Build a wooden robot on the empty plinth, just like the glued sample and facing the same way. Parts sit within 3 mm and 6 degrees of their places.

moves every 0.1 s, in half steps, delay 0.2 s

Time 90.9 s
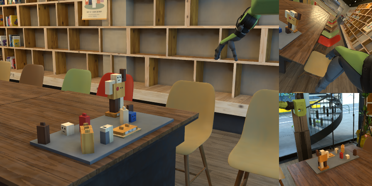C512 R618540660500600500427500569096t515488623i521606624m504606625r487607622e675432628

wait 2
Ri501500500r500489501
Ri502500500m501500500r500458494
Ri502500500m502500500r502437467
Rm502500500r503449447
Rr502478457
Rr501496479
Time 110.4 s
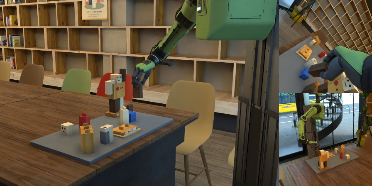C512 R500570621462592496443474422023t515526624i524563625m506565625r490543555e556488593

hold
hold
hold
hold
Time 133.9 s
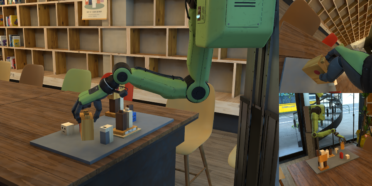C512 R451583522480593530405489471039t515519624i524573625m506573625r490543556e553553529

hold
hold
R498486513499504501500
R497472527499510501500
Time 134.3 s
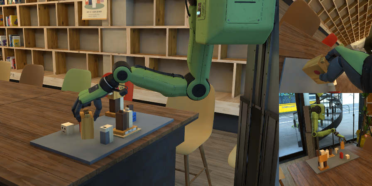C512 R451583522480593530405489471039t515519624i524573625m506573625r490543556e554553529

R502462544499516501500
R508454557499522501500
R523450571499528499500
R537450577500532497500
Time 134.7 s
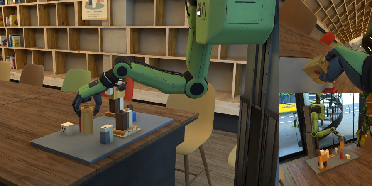C512 R451576529482594530403487480039t515519624i524573625m506573625r490543556e552551538

R548454581501534499500
R555460580503534497500
R558468574503536497500
R560472570503538497500
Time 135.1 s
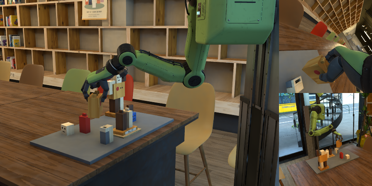C512 R460566546490594533401488504039t515519624i524573625m506573625r490543556e555541559

R560480564504536496500
R556490557506534497500
R546500548501532499500
R538510539501526499500
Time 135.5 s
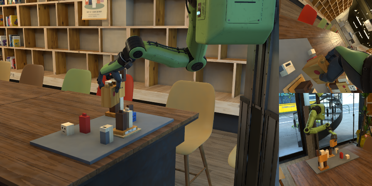C512 R472562559500593536404490528039t515519624i524573625m506573625r490543556e559530572

R530516527499520499500
R522518518497516500500
R515516514497512500500
R511514509499508499500
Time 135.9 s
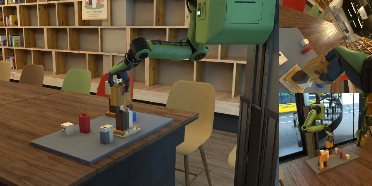C512 R481564568508593536412490546039t515519624i524573625m506573625r490543556e562521579

R505508503
hold
R499500499
hold
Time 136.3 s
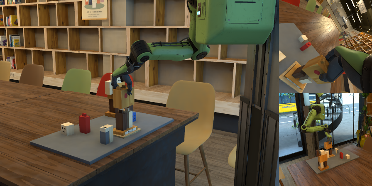C512 R483567570511593534415491552039t515519624i524573625m506573625r490543556e563521580

R500500500
R501510499e501508501
R501524499e501524501
R499532499e500534500
R499530499e500532500
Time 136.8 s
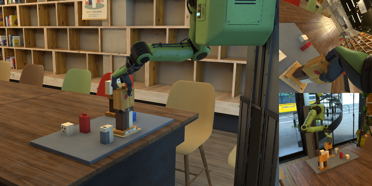C512 R483569570511593534415491552039t515519624i524573625m506573625r490543556e563521580

R500518497e500518500
hold
R500502500
hold
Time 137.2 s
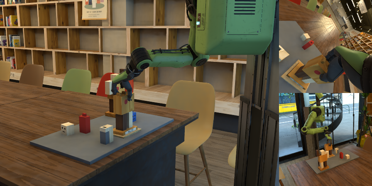C512 R483573569510593534415491552039t514519624i524573625m506573625r490543556e563528580

hold
Rt501519496i499491499m500491498
Rt500509499i499496500m500496499
Rt500499500i500501500m500501500
Rt500498500i500502500m500502500
Rt500497500i500503500m500503500
Rt500497500i500504500m500503500
Rt501494500i500506500m500506500r500499503
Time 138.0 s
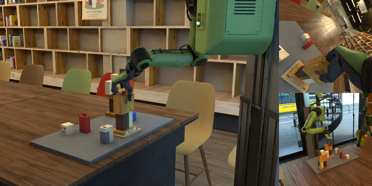C512 R483574569511593534415491552043t514517625i523575626m506575625r490543556e563528579

R500500500t501496500r500499505
Rr500499505
Rr500499506
Rr500499505
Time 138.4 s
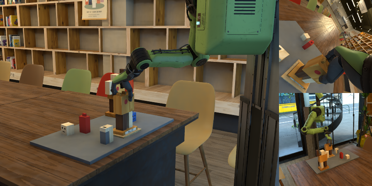C512 R483574570511593534415491552054t515512625i523581626m506581626r490542559e563528579

R497488494500496503500r500499504
R495474486501490504500
R493460477504484504500
R490450471505478506500t500501500
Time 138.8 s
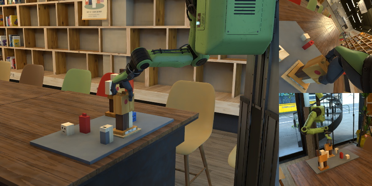C512 R483572569509593535414489550055t515511625i523581626m506581626r490541565e563526581

R486448467505472509500
R481452464505466509500
R476462465507464507500
R475470466505464506500
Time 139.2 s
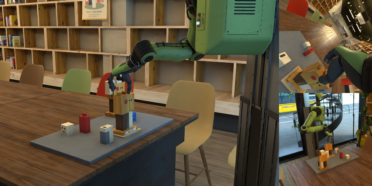C512 R480563563499592538408484536054t515512625i523581626m506581626r490540566e561521584

R473480467503464506500
R473486470503464506500
R472490472504464504500
R472496472504464504500
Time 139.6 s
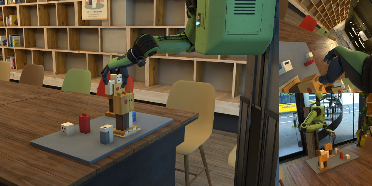C512 R473555555481590539403477505054t515512625i523581626m506581626r490540566e557509590

R473498470503464503500
R476498470503462503500
R480502472504462502500
R482504473504464502500
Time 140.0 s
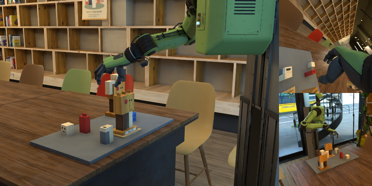C512 R468554550470588536405475481054t515512625i523581626m506581626r490540566e555505592

R483502475503464503500
R484504476503464500500e480464507
R486504478503464500500
R486504478503464500500
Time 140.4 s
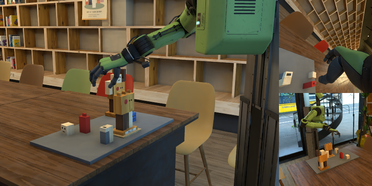C512 R463555543459587528415475454054t515512625i523581626m506581626r490540566e552497594

R487504482503464500500
R489504485503462500500
R492500488503462500500
R493500490503464500500
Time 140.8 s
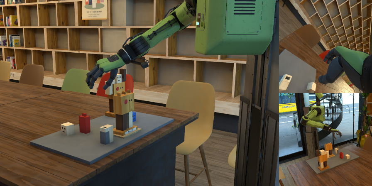C512 R460556538452586517433476429054t515512625i523581626m506581626r490540566e544486596

R495500491501464501500
R496496493501462501500
R500494497503464500500
R503494497503464500500
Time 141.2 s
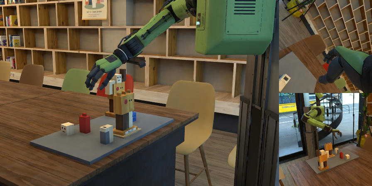C512 R458556536448585504456477413054t515512625i523581626m506581626r490540566e539479595

R504492499503464500500
R504490502503464500500
R507488505503462500500
R510486505503462500500
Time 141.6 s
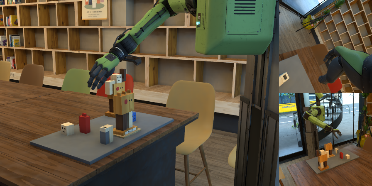C512 R459554535448585491482479404054t515512625i523581626m506581626r490540566e533471594

R511484506500464500500
R512484508500464500500
R514484509503464500500
R512482511503464500500
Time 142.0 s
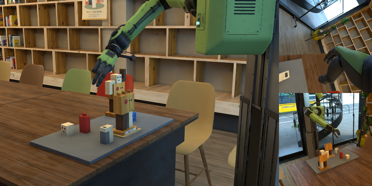C512 R461551536451585479507480402054t515512625i523581626m506581626r490540566e529466592

R512480511501464501500
R515480511501462501500
R515480511501462501500
R513480512501464501500
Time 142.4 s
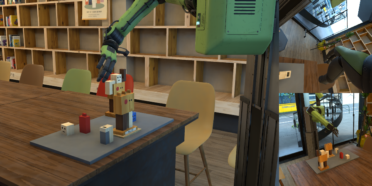C512 R464547538459585466537482409054t515512625i523581626m506581626r490540566e521459588

R511480512501464499500
R511478512501464499500
R509480510500464500500
R507482510500464500500
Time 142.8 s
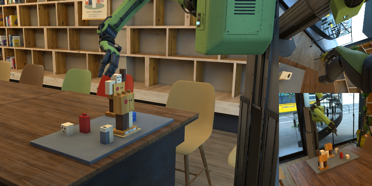C512 R467542540470585457561483423054t515512625i523581626m506581626r490540566e513453582

R502484509500468500500
R501486507499474499500
R501490504499480499500
R500492503500484500500
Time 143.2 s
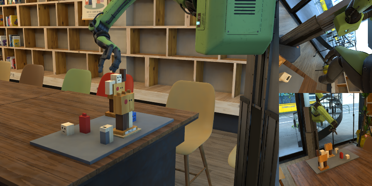C512 R469538542482584450579482441054t515512625i523581626m506581626r490540566e505450575

R500496500500490500500
R500498500
hold
hold
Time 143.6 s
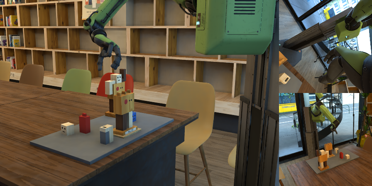C512 R469537543487584448584482450054t515512625i523581626m506581626r490540566e502450573

hold
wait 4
R501506499e501506501
R501518499e501518501
R500528500e501530501
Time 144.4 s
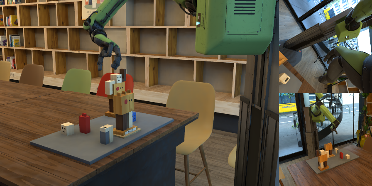C512 R469537543487584448584482450054t515512625i523581626m506581626r490540566e502450573

R499538501e500538500
R500546500e500542500
R499552499e497546500
R499548499e500546500
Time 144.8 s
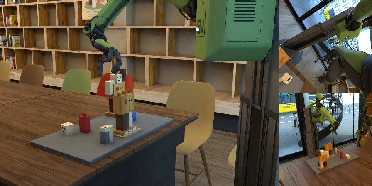C512 R469544543487584448584482449054t515512625i523581626m506581626r490540566e502458573

R499542499e501544501
R500544500e501544501
R500544500e500544500
R499544499e501544501
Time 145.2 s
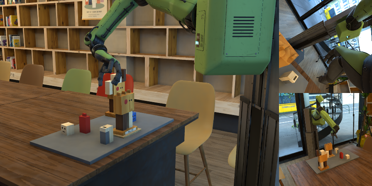C512 R469555543487584448584482449054t515512625i523581626m506581626r490540566e502468573

R499546499e500544500
R499546499e500544500
R500542500e501544501
R500542500e501544501
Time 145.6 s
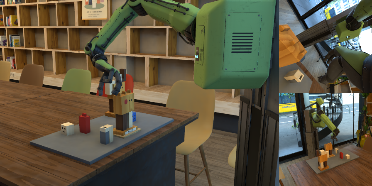C512 R469565543487584448584482449054t515512625i523581626m506581626r490540566e502478573

R500544500e500544500
R499544499e500544500
R499546499e500544500
R499546499e500544500
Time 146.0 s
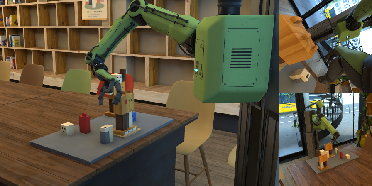C512 R469575543487584448584482450054t515512625i523581626m506581626r490540566e502488573

R500542500e501544501
R500534500e504540502
R500524500e504532502
R500514500e501520501
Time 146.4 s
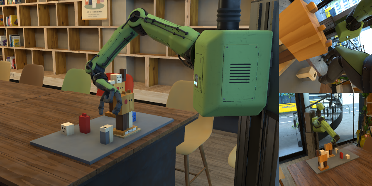C512 R469584543487584448584482450054t515512625i523581626m506581626r490540566e502497573

R500504500500500500500
hold
hold
hold
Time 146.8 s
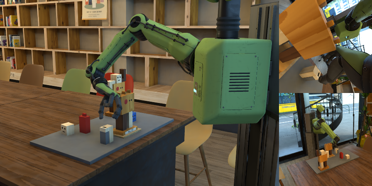C512 R469587543487584448584481450054t515512625i523581626m506581626r490540566e503499573

R500520497503500503500t500502500i500499500m500499500
R500536497505500506500t500508499i500496499m500496499r500500499
R501540499505500506500t500503500i500499500m500498500r500500501
R500534500505500506500t501510499i500495500m500494499r500500499
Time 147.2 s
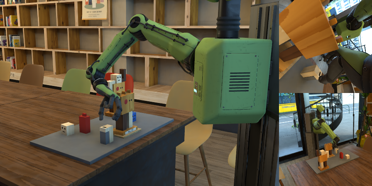C512 R469591542485585449585484449050t515515624i523580625m506580625r490540565e502501573

R500528500505500503500t500498500i500500501m501500500r500500501
R500524497505500503500m500501500
R500520497i500502500
R500514500503500503500
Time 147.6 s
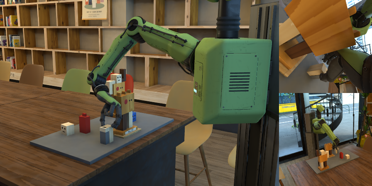C512 R469597543483586452585488449043t515519624i523577626m506577625r490540566e500502572

hold
R501502499
hold
R500500500
